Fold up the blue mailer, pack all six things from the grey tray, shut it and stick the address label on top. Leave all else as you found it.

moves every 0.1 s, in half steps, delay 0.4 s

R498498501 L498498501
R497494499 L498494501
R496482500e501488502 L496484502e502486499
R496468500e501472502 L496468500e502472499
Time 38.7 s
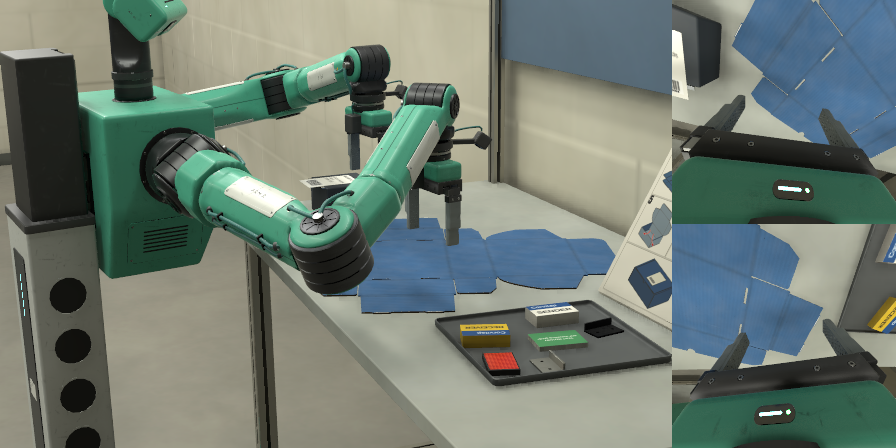C516 R532626678500600501546500411110e491608604 L509620769500600499547499412110e462590846

R496456502e501458502 L496456500e502458499
R498446501e504456503 L496448502e501452497
R498438501e508460507 L498438501e501446497
R496442502e508462507 L498442501e501448497
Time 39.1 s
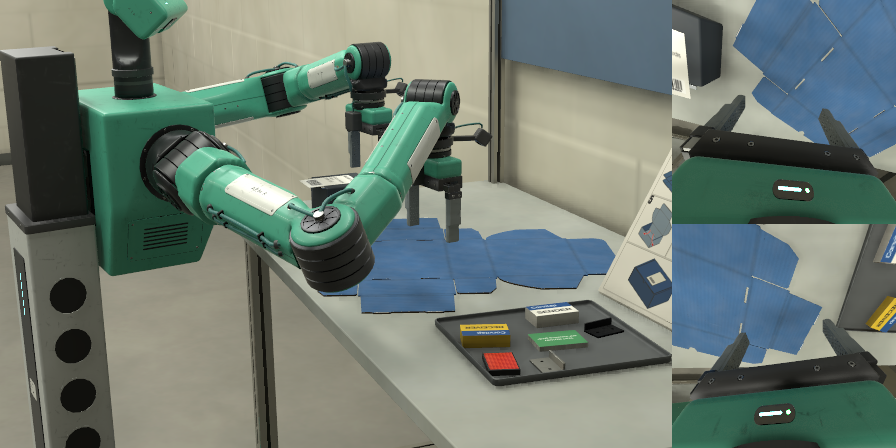C516 R532623678500600501546500411110e491607604 L509617769500600500547500412110e463588846

R496448500e505460504 L498448501e501452497
R497456499e503460501 L496456502e502456499
R498454501e504462503 L496454500e501458497
R498458501e504466503 L496458500e501462497
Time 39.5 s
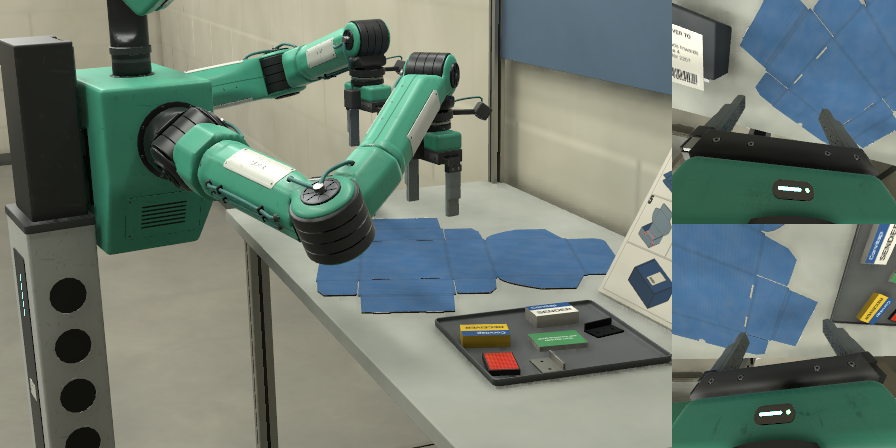C516 R532612678500600501546500411110e491598605 L509606769500600499547499412110e463578846

R496464500e501468502 L498464501e502468499
R496462500e501464502 L498462501e502464499
R498460501e500456500 L496460502e502460499
R498468501e495454496 L496468500e500466500
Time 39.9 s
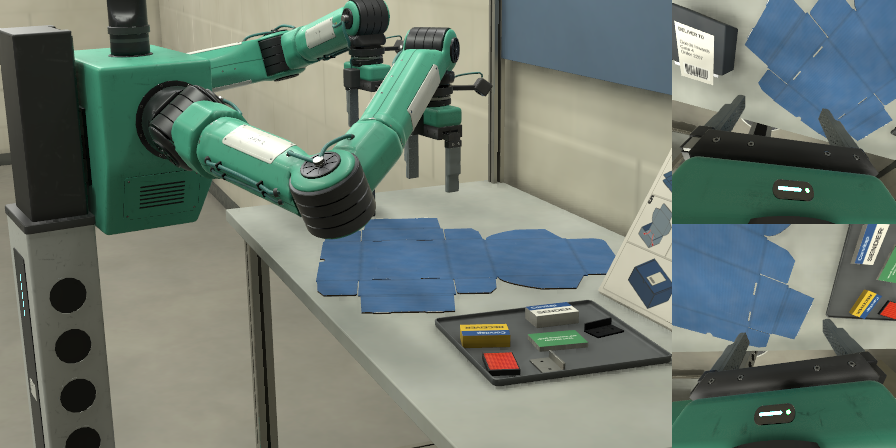C516 R532602678500600501546500411110e492589605 L509596769500600499547499412110e462568846

R496482500e496474497 L496484502
hold
L498498501
hold
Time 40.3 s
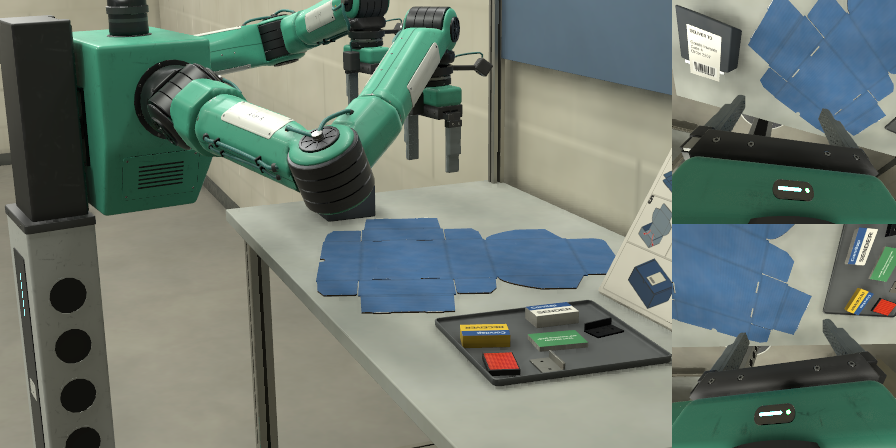C516 R533595678500600501546500411110e491580605 L509589769500600500547500412110e463560846

hold
hold
B498497499
B492491497
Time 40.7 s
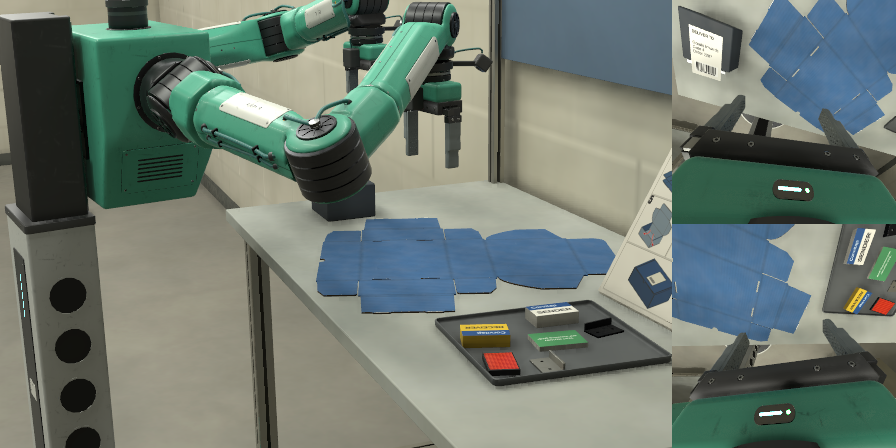C516 R532594678500600501546500411110e490576604 L509588769500600499547500412110e462557846

B485483494
B477475491
B471468488
B465462485
B461458483
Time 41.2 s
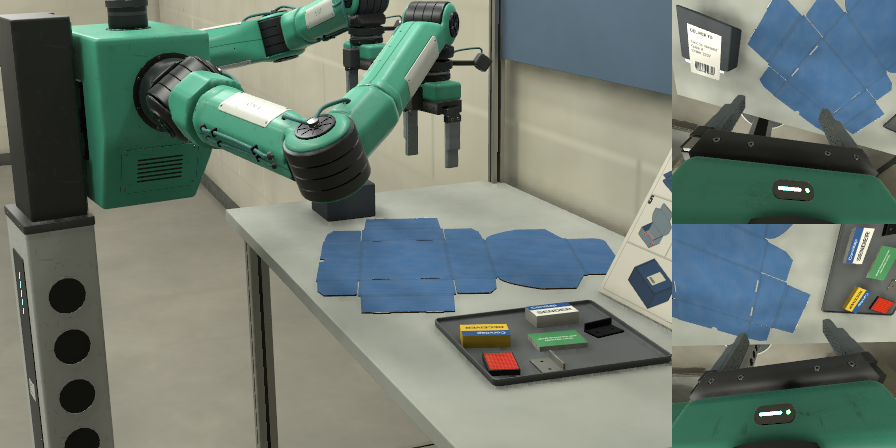C516 R532593677500600500546500411110e489576602 L509588768500600499546499411110e462557843

B457454482
B455451482
B453449481
B453450481
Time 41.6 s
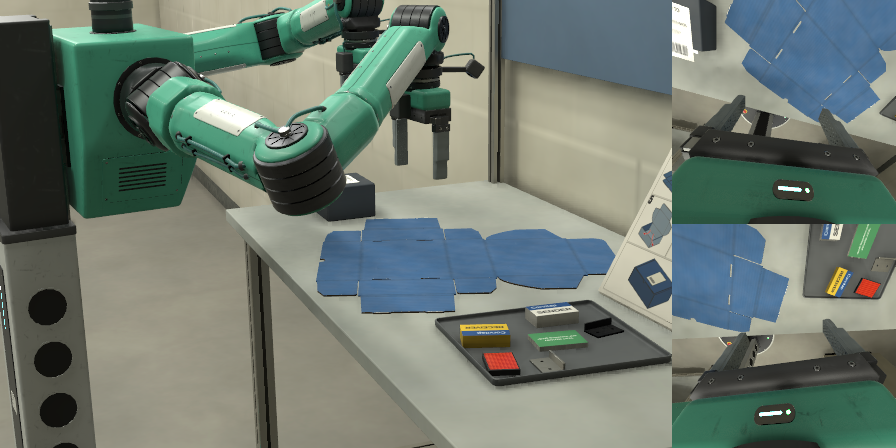C516 R525593654500600500543500410110e480575581 L505587746500600499543499410110e462557824

B454451481
B458454482
B462458484
B467463486
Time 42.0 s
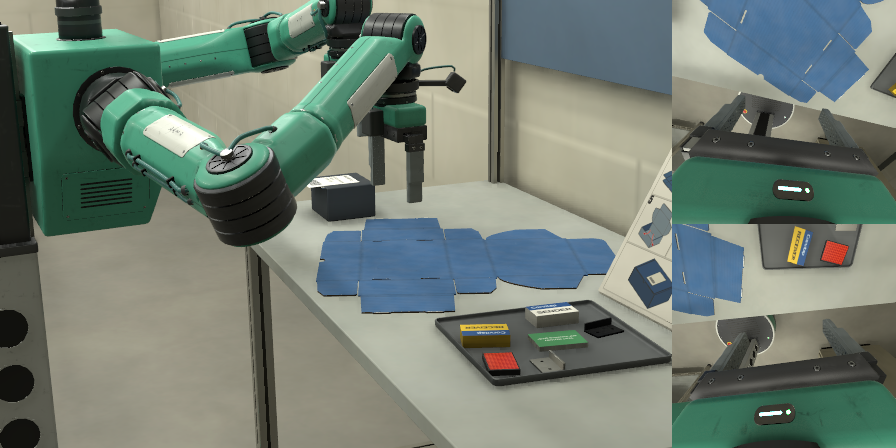C516 R513593620500600501538500407110e464576550 L498588713500600500539500408110e459557794

B473470488
B480478491
B486486494
B494493497
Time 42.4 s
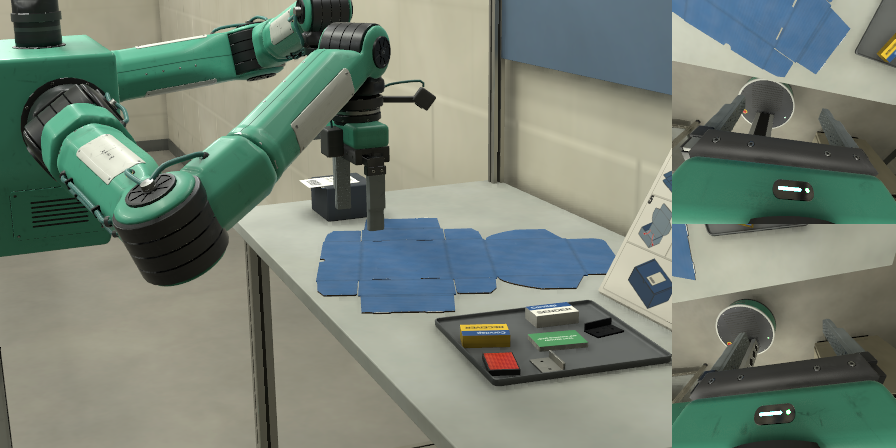C516 R500593588500600501533501406110e448576521 L490587681500600500534500406110e455557764

hold
hold
hold
hold
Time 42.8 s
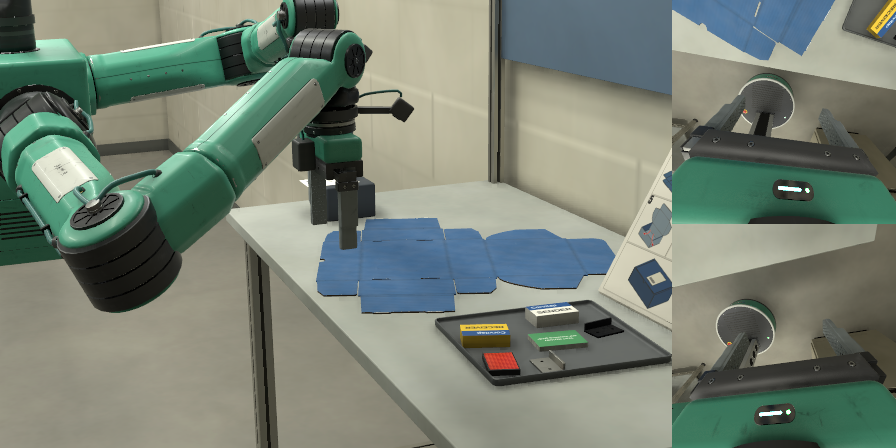C516 R492594572500600501530501405110e439577507 L485587665500600500531500405110e452557750

hold
hold
hold
hold
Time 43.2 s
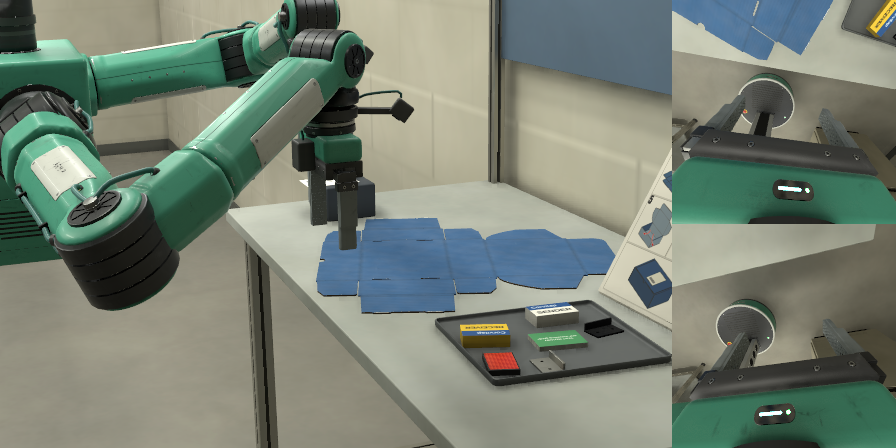C516 R493594572500600501530500405110e438576506 L486588666500600499531499405110e452557749

L497498499
L496500497496500500500
L498502492490500503500e498504505
L501504488486498503500e498506508
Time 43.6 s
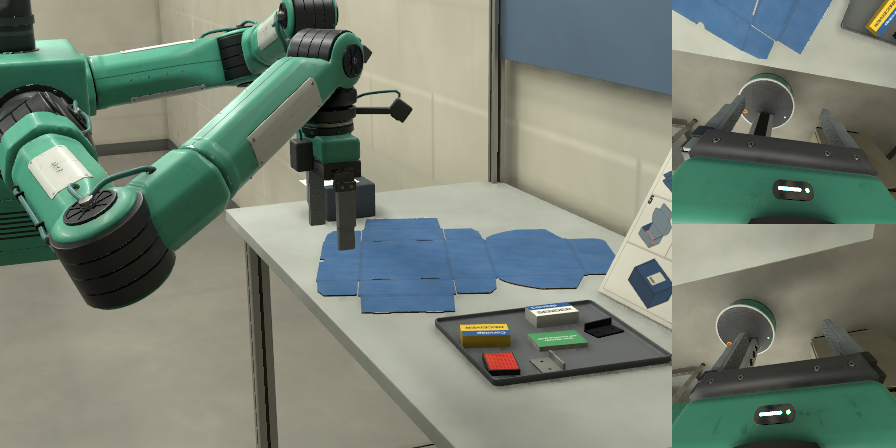C516 R492593571500600501530500405110e438576505 L485588665500600499531500405110e452557748

L503502485481498503500e497510511
L503502480476498506500e496516514
Re501500502 L506502474470496507500e494518514
L509500470465494507500e494522519
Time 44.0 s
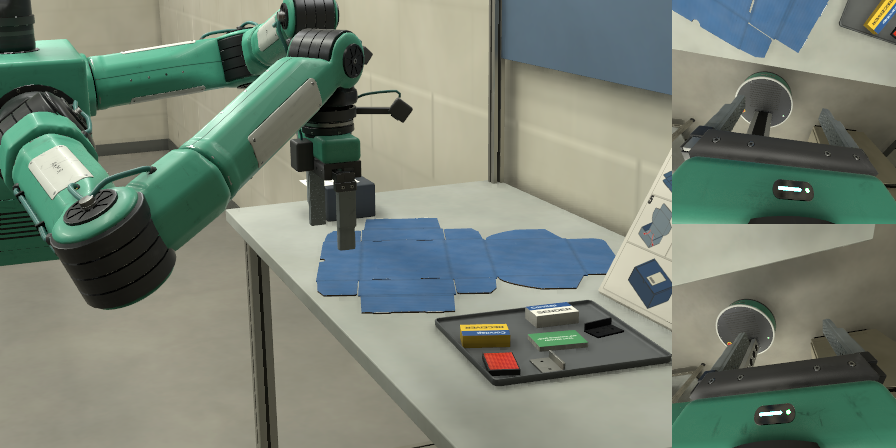C516 R492593571500600501530500405110e438576506 L485588664499600496531497405110e452558749

L513496468461494507500e494522519
Re504506503 L517490468456492507500e492524523
L525484466452488508500e489526526
L534476470446482506500e487530532
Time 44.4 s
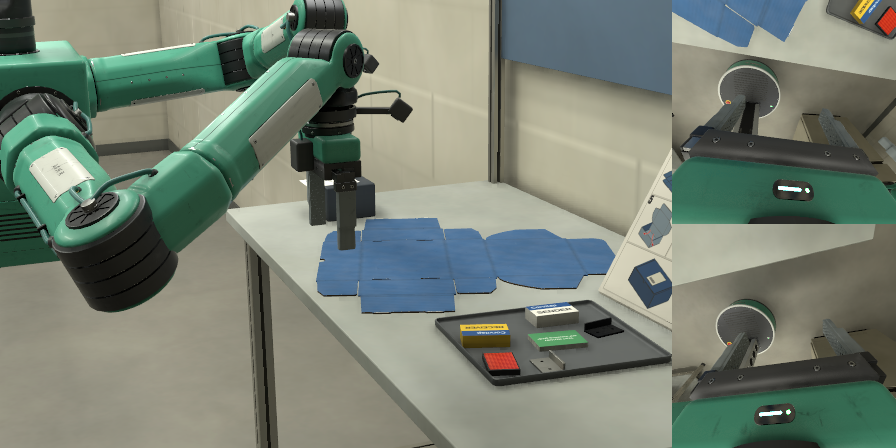C516 R492593571500600501530501405110e438576506 L487589659495598479533482407110e451560752

L541466476444480505500e487528530
L551458484442476506500e485530531
L565452495439470505500e481536533
L578448510439464505500e479536534
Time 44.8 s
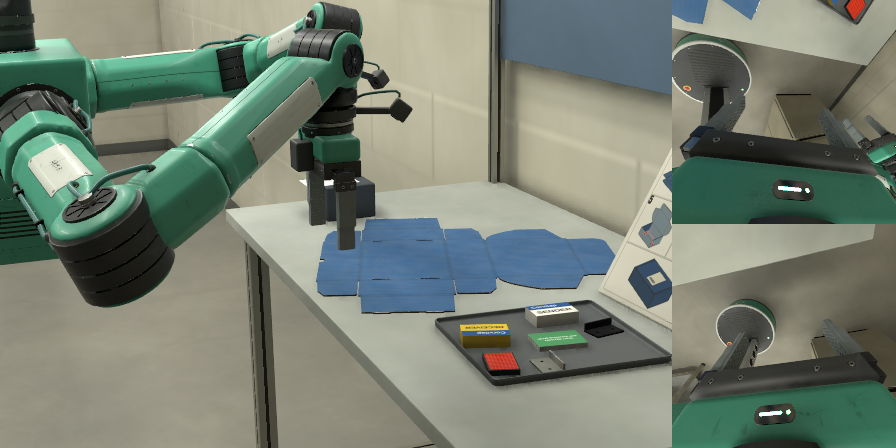C516 R492593571500600501530500405110e438576505 L491587652493586450541457420110e449565757

L589444530438458503500e478536535
L600446551440454503500e477540533
L610448575440448503500e473538535
L618456602441442504500e470536537
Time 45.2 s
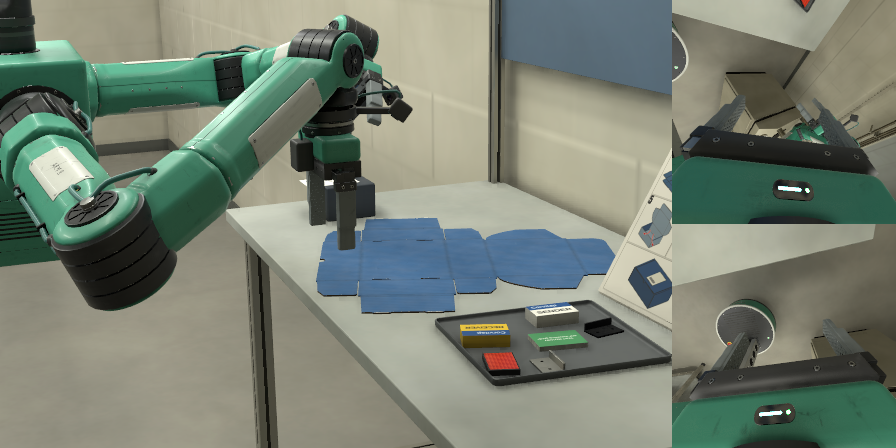C516 R492593571500600501530501405110e438576505 L503579648502558418554431452110e446571764

L623466632442436506500e469538535
L621476658443432512500e469542530
L620486685438426520500e471538527
L612494710431424528500
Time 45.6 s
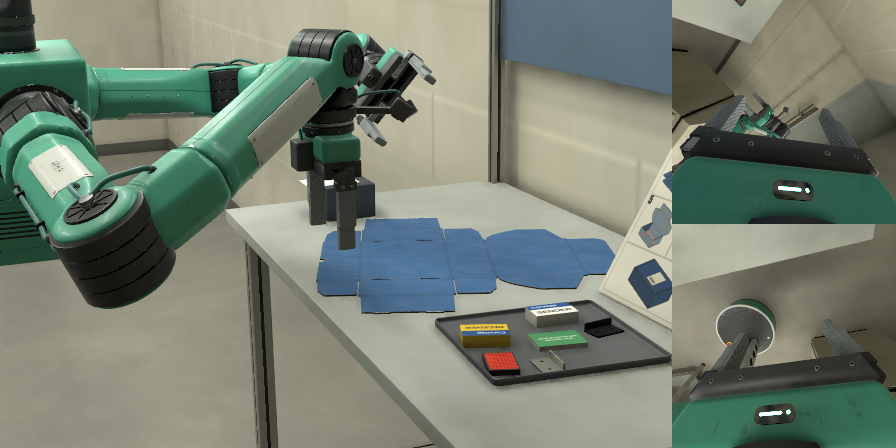C516 R492593571500600501530500405110e438576505 L524568658530519407563423505110e441578771

L602502729418426537500e480522518
L590514744398428543500e487520509
L570530741381432545500e495512503
L546538718372438541500e502498499
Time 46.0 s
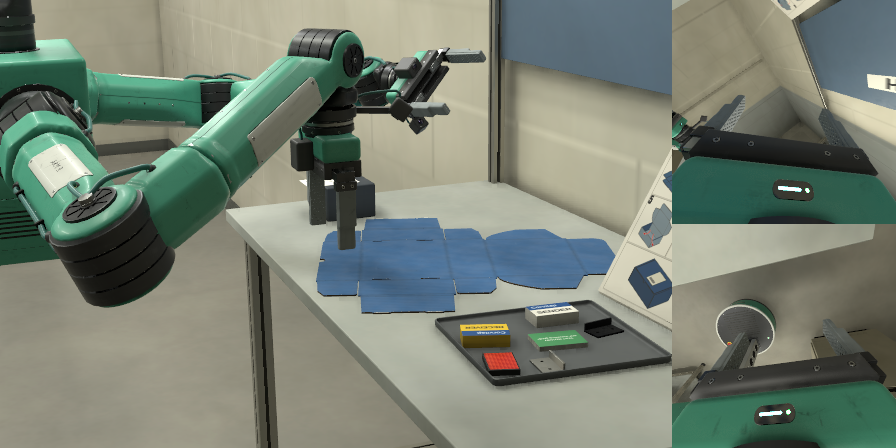C516 R492593572500600501530500405110e438576505 L550563691571488431552444564110e434585779

L526552693368442537500e506494494
L508560664370446529500e509496491
L493570635374446522500e512494489
L482578610379444519500e512490489
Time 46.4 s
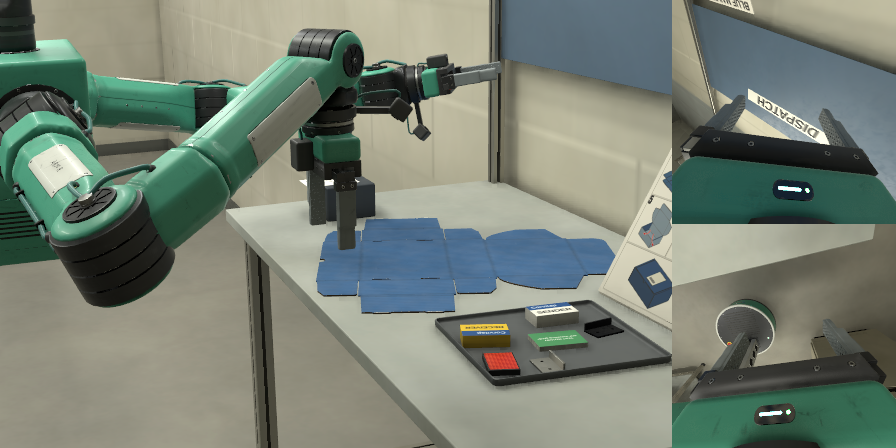C516 R492593572500600501530500405110e438576505 L569566740598485487515516598110e430588782

L472578583388446519500e512490489
L463578563394446518500e512492489
L459574542401448519500e512492489
L456568524410450519500e514494488
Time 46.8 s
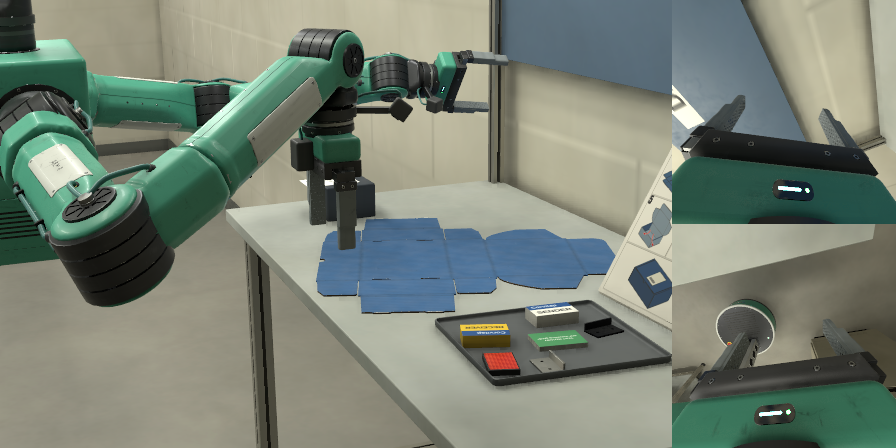C516 R492593571500600501530500405110e438576505 L572579776595517528473587540110e431587782

L457558509420454520500e510492488
L458550498429458520500e510490490
L459540490438462520500e509492491
L463532486444466519500e510492490
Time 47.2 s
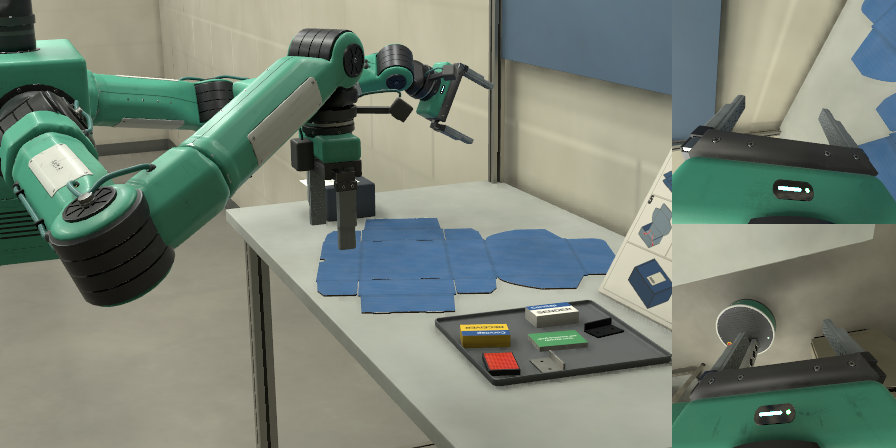C516 R492593572500600501530500405110e438576505 L565596790577554533463581455110e432585781

L466522484452472517500e509494491
L471516484460476515500e507496492
L475512486468480513500e508494494
L481508490476486511500
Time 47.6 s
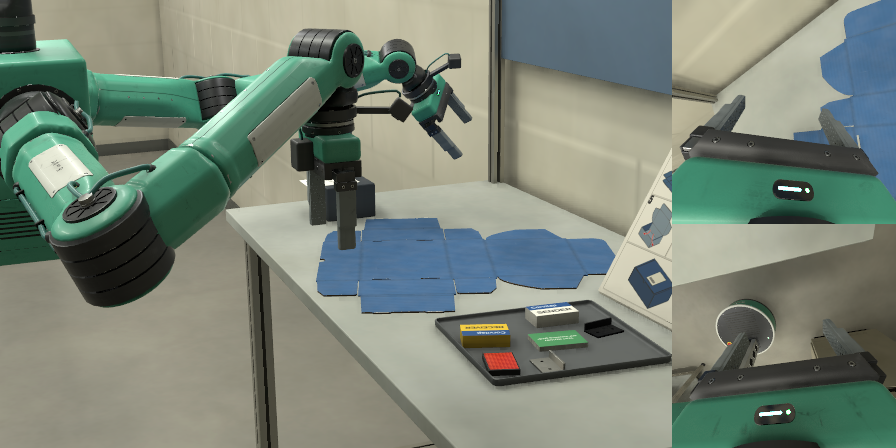C516 R492593572500600501530500405110e438576505 L557608790559578519476539411110e433584780

L486504491483492507500
L490502494491496505500
hold
hold
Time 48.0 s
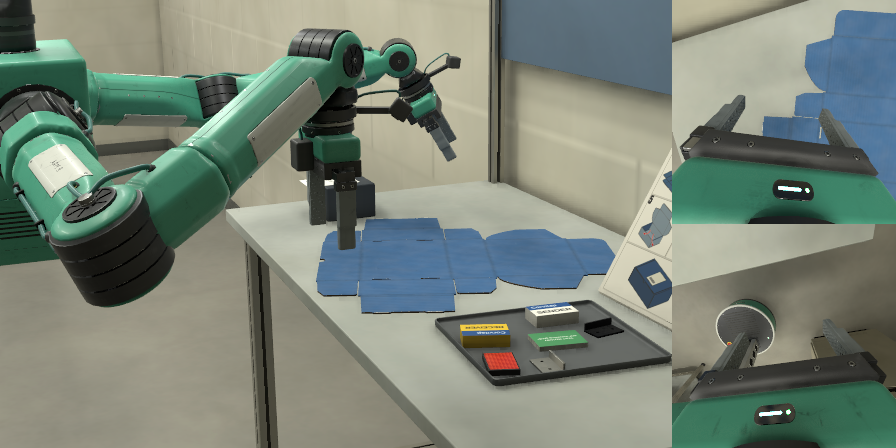C516 R492593572500600501530500405110e438576505 L551612786548587503492508401110e433583779

hold
hold
hold
L494496501
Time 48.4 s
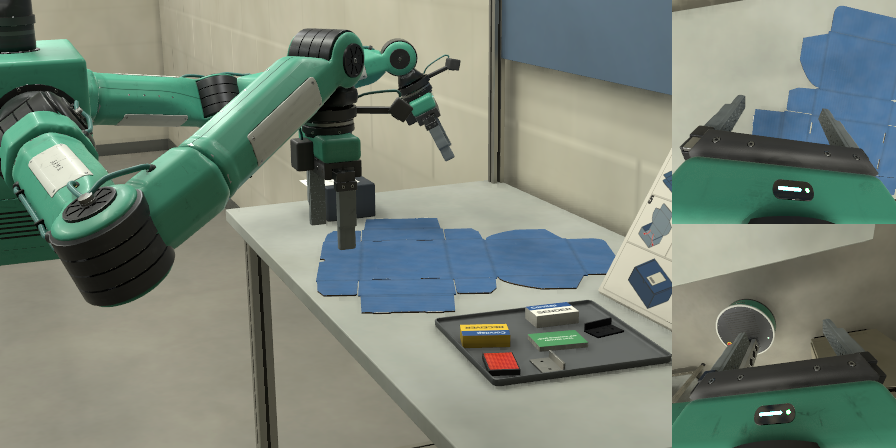C516 R492593572500600501530500405110e438576505 L550613785545589498496500400110e434583779

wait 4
R497500504
R498500510504504500500
R501502522512506501500e506508503
R500504534517510502500e510510506
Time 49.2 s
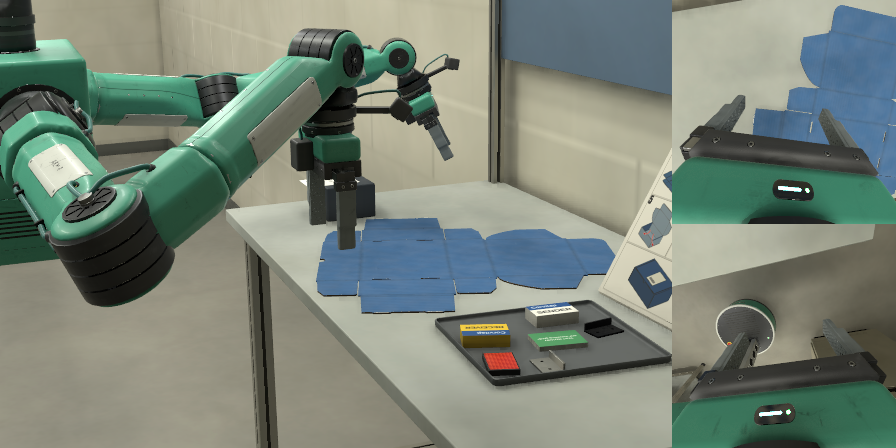C516 R492593572500600501530500405110e438576505 L549613785545589498496500400110e434583779

R503506548522514504500e516518509
R505506561528518505500e521524514
R505504572533520507500e522524516
R504500584538524511500e521524514
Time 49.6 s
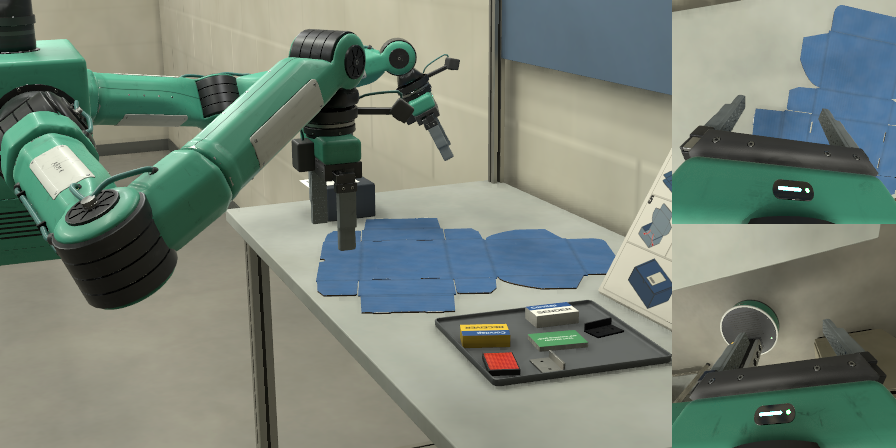C516 R493594574500600504528504404110e438576506 L549613785545589498496500400110e434583779

R505492595543530518500e525524516
R504484605547534525500e529524521
R504474609550536530500e531526524
R505462615553538540500e531532524
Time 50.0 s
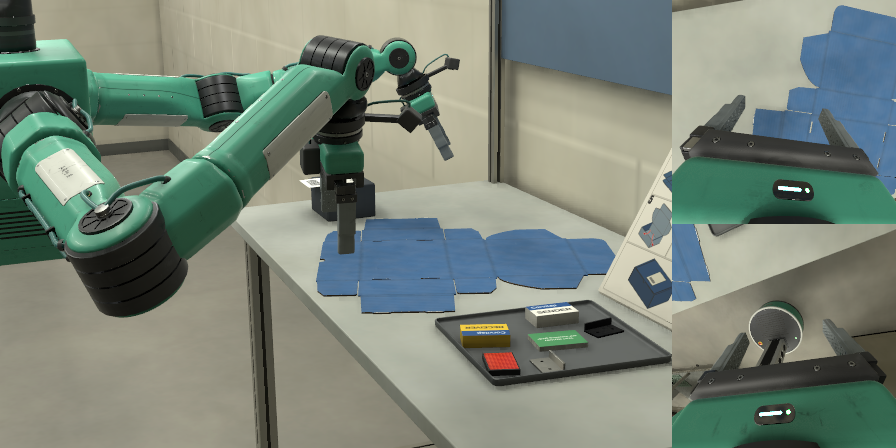C516 R494595586497597524516524404110e441580507 L549613785545589498496500400110e434583779

R507448619556540549500e536528529
R511436619556542558500e537526530
R516426614556542567500e539526534
R524416608555542577500e539526536
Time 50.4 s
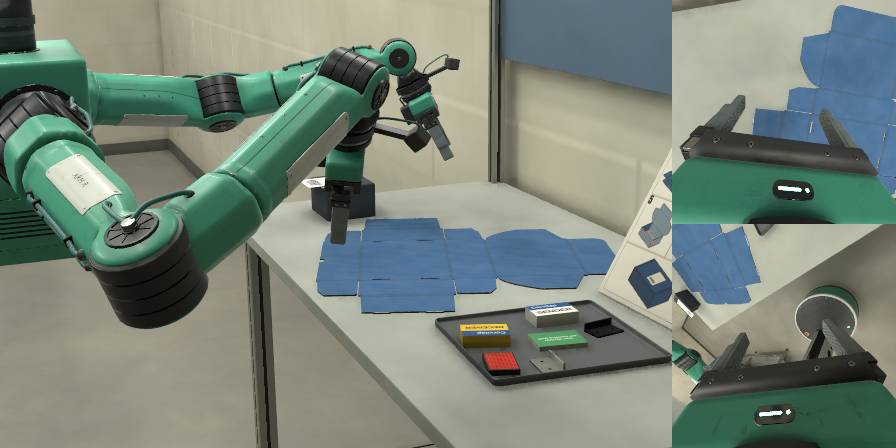C516 R495593607491583555487554417110e446584511 L549613785545589498496500400110e434583779

R534408602554540589500e545522542
R543406593552534597500e546518543
R556412583551530604500e545518546
R568418577550528611500e544520549
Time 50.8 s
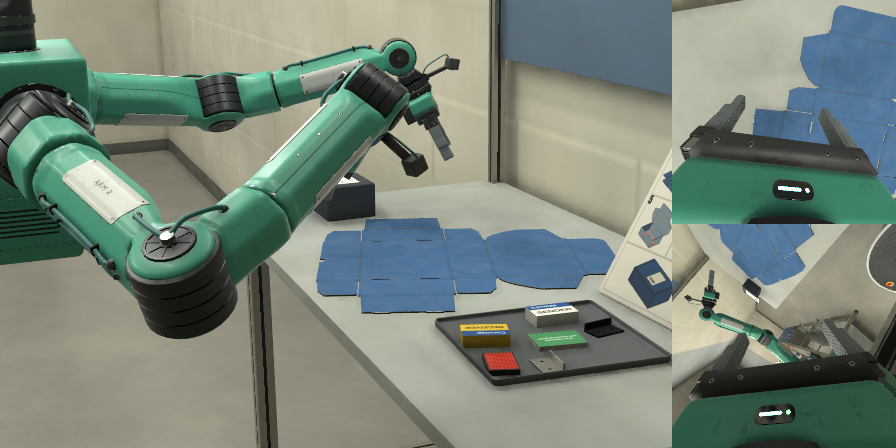C516 R498580632484549586440564452110e453589517 L549613785545589498496500400110e434583779

R580430568547524618500e546514552
R589446564545520623500e547508554
R596468560545518626500
R599490558543516627500
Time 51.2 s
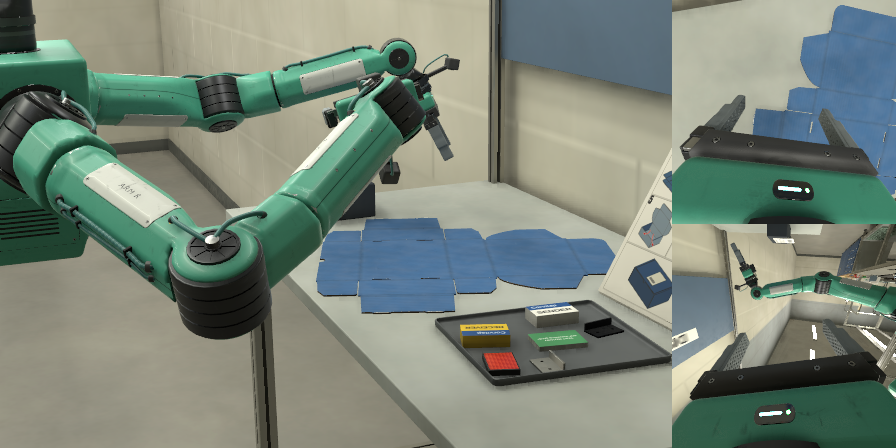C516 R508562651490503599402516490110e463593526 L549613785545589498496500400110e433583779

R598514556542516625500
R593538555540518621500
R585560552536520619500e540490562
R571576548535524615500e539480561
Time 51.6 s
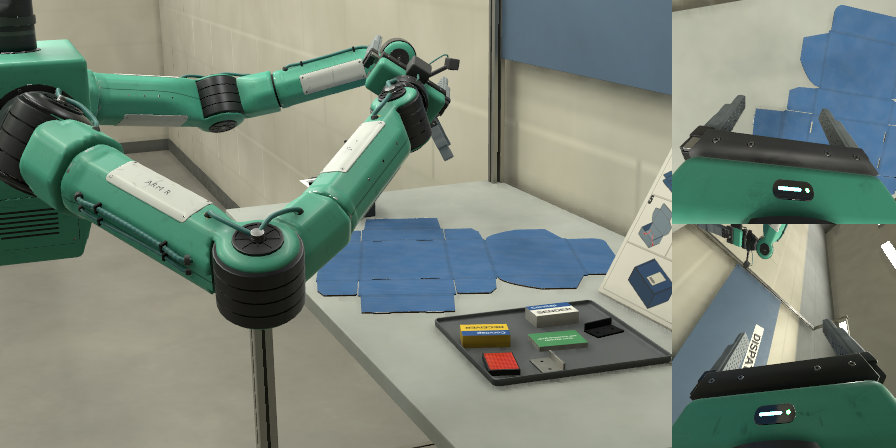C516 R526551665517473595424435495110e472594537 L549613785545589498496500400110e433583779

R558590544533528612500e537476562
R543602538529532605500e535476561
R529604528525536598500e532472560
R518604517520542593500e529470559
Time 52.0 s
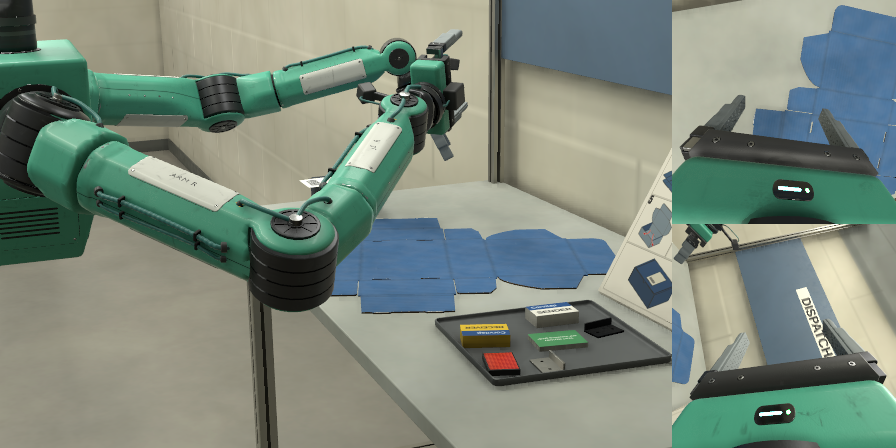C516 R547558677551479583501403475110e481593549 L549613785545589498496500400110e433583779

R511596503517546586500e526468557 L497496499
R504588491517552582500e523468556
R494578480515554574500e519466549
R485566476510552565500e516466543
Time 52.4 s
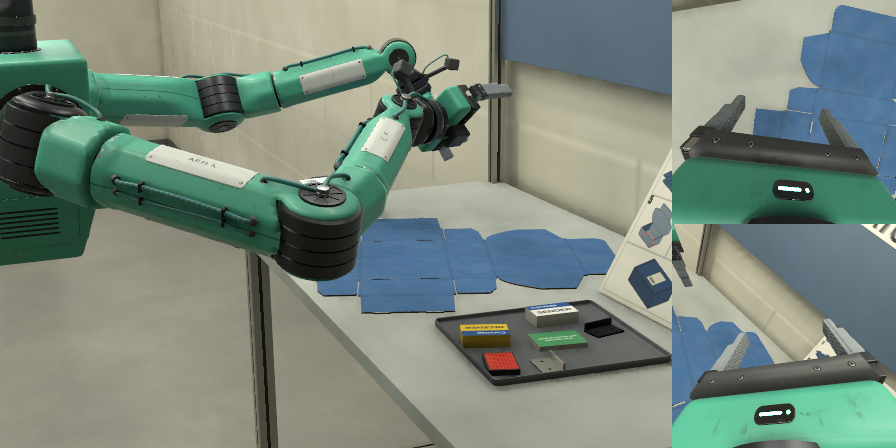C516 R557579685574511567557437448110e488588561 L549613785545589498496500400110e433583779

R477554474506552558500e515468544
R471544475502550551500e512470539
R468536474499546544500e510476540
R466528475497540538500e507476530
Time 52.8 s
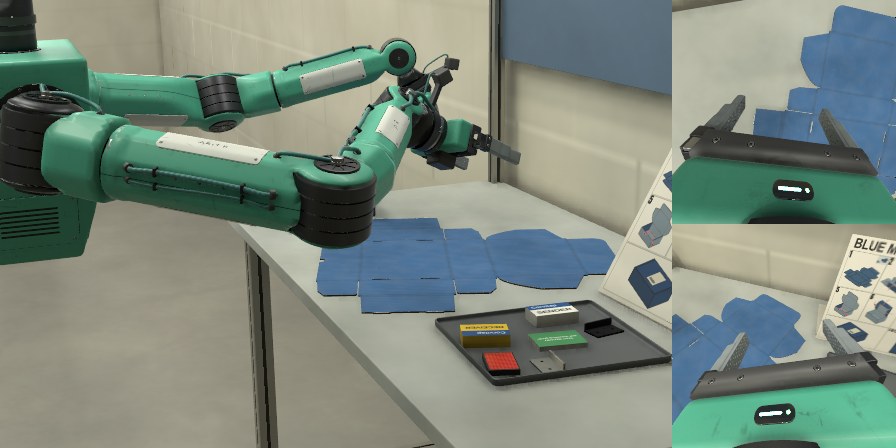C516 R559598684575550543557482420110e492582572 L549613785545589498496500400110e433583779

R467518477495536530500e505482527
R471512479494532523500e504486525
R473508483495526521500e504488525
R477504487497520515500e503488519
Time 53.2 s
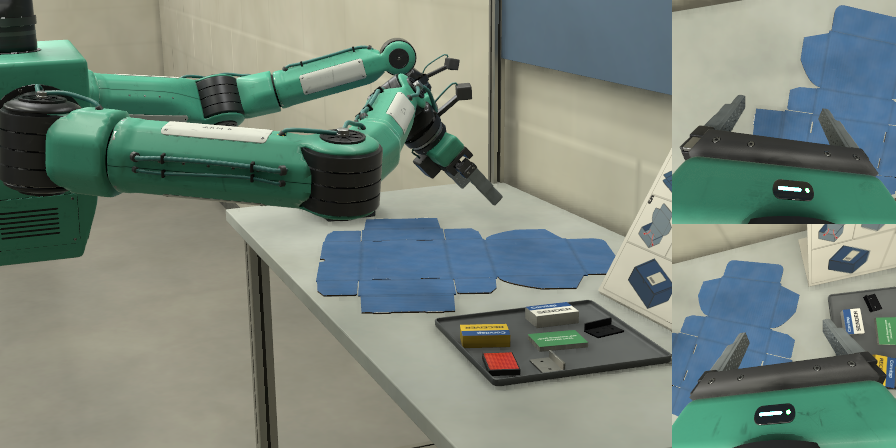C516 R553609678562576519527502404110e495575579 L549613785545589498496500400110e433583779

R484502491496514509500e502492517
R490500494498508505500e501500511
R495500496499502503500e501498506
Re501504506
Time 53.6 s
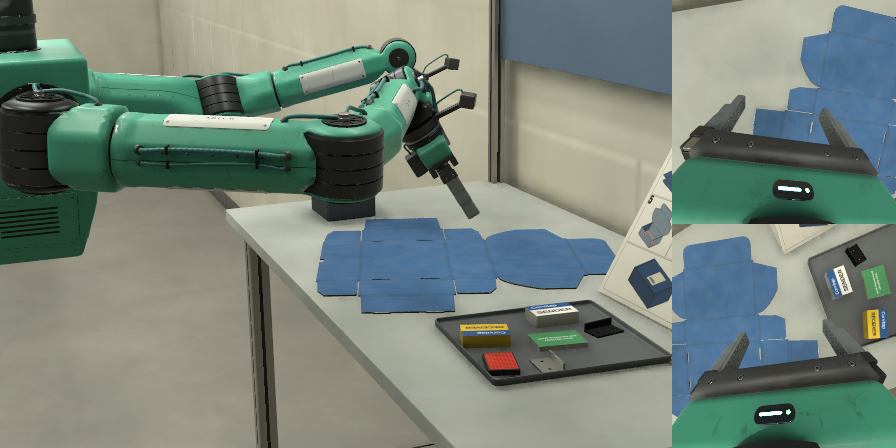C516 R547612674550587503503502400110e495571583 L549613785545589498496500400110e433583779

hold
hold
hold
hold
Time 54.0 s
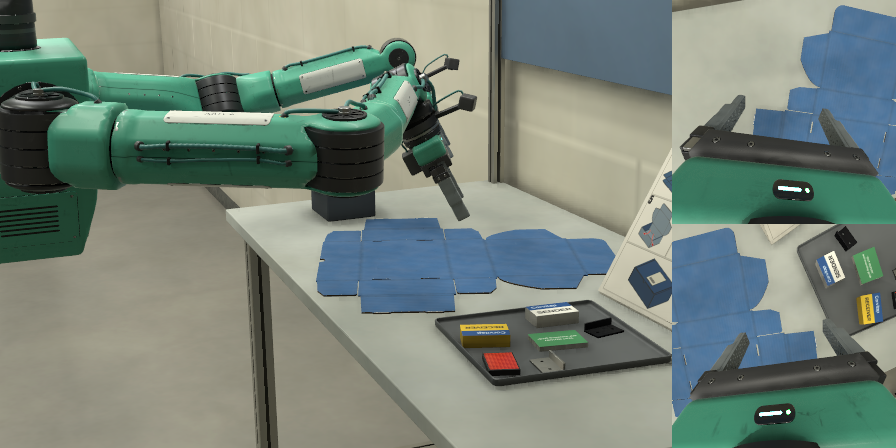C516 R545613673545589498496500400110e496570585 L549613785545589498496500400110e433583779

R496496497
R495496498
R496496497
hold
hold
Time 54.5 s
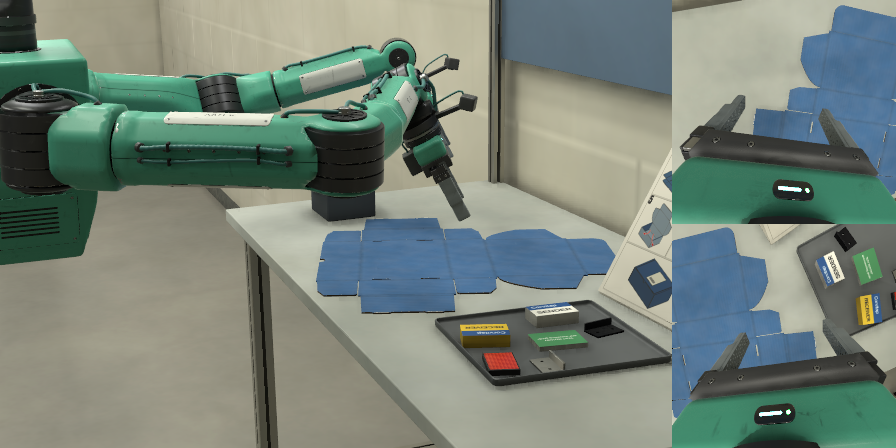C516 R545613673545589498496500400110e496570585 L549613785545589498496500400110e433583779

hold
R497540499500500500460 L499538498499498498460
R497580499500500500460 L498580496499498498460
R497602499500500500460e496546502 L497602499500500500460
R497592499502500499460 L499592498500500500460
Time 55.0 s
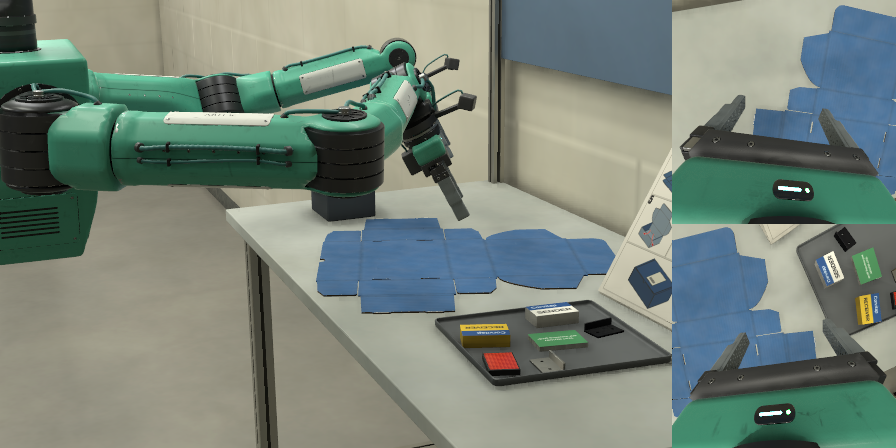C516 R545613673545589498496500400110e496570584 L549613785545589498496500400110e433583779

R496556497502500499460 L497556499500500500460
R496518497500500500460 L495518498500500500460
R497498499500500500471 L495496498500500500475
hold
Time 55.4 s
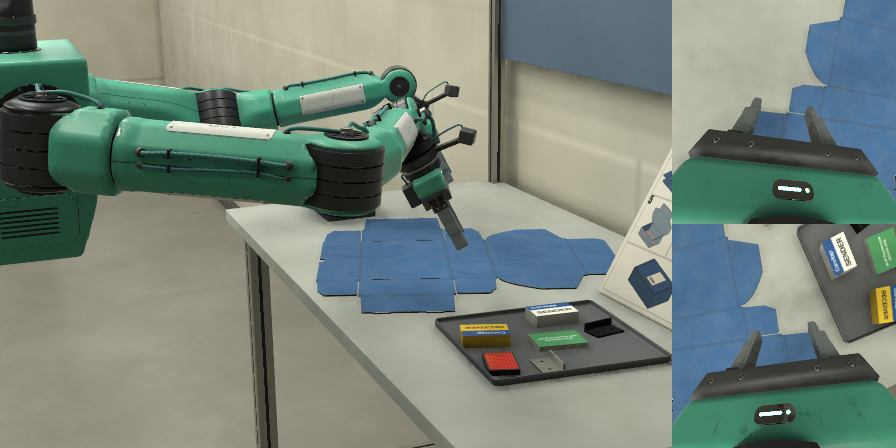C516 R545629673545589498496500400059e495577584 L550629785545589498496500400055e432590779

hold
hold
hold
hold
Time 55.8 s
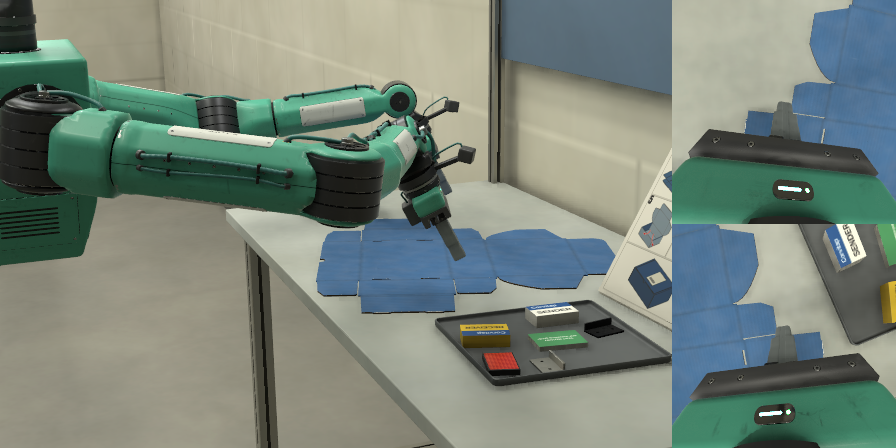C516 R545634673545589498496500400000e495580584 L549634785545589498496500400000e432593778

L498496496
L498496496
L498496496
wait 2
R511534494 L507534501
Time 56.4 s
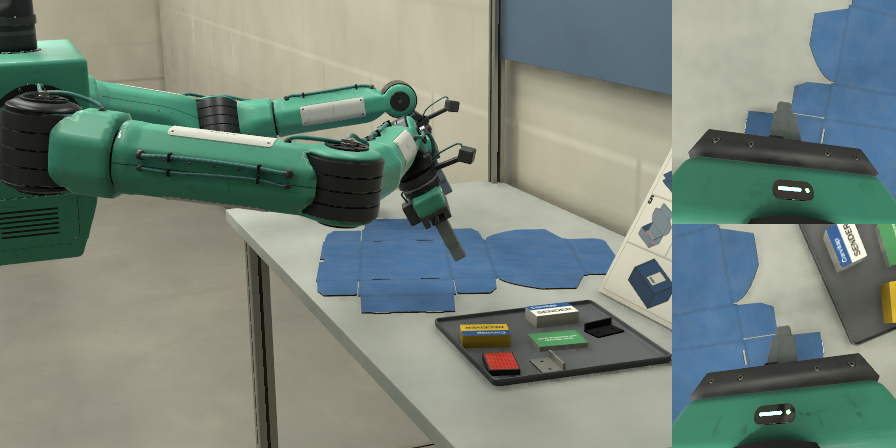C516 R545634673545589498496500400000e495580584 L549634785545589498496500400000e432593778

R522568490 L515570503
R520580491 L513580500
R512564496e496530514 L505562497
R498540501e497520511 L494540497501500497500
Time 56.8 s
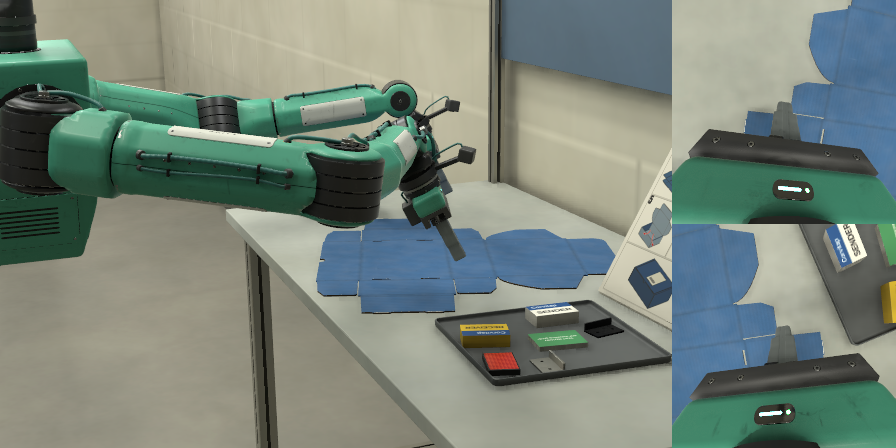C516 R545634673545589498496500400000e495580584 L550634785545589498496500400000e432593778

R489520506e498510510 L488520495
R481506510 L477506487
R468508517500498500500 L466502479500498500500e472514529
R459508508501494502500 L448502478500494500500
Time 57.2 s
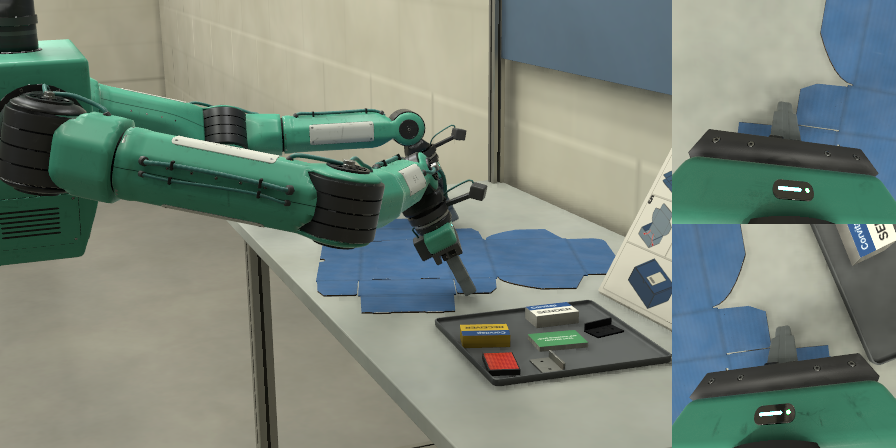C516 R549650671545589498496500400000e494587586 L553650785545589498496499400000e435597772

R450506495502492504500 L429502477500492500500
R445506482500490504500 L420504477499492503500
R452506478500490504500 L422506478499492503500
R455506476500490504500 L424506477498492501500
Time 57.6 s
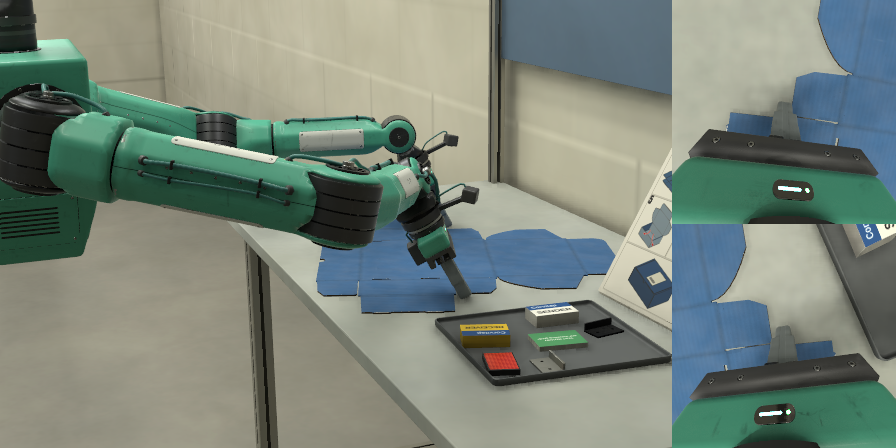C516 R546650673547588498496500400000e494588587 L548651782546589499497500400000e430601776

R456506473499490503500 L423506475498490501500
R460506467499490503500e493496461 L425506470499490503500
R464506463499490503500 L430506463499490503500
R472506456499490503500 L433506456499490503500
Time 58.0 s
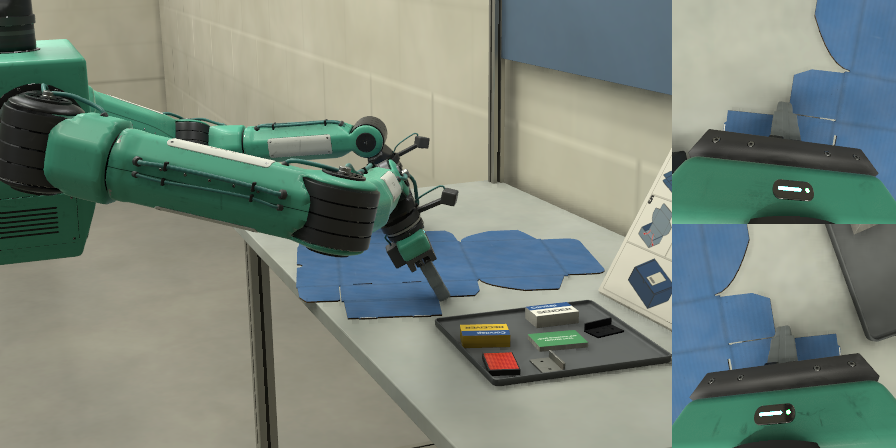C516 R537651670547588502503501400000e493589581 L532651778546589502504500400000e416606787

R475506452499490503500 L436506453501490502500
R480506454497490504500 L438506452501488502500e473508510
R485506460496488502500 L437506454499488503500
R491506466496486502500 L435506460499486503500
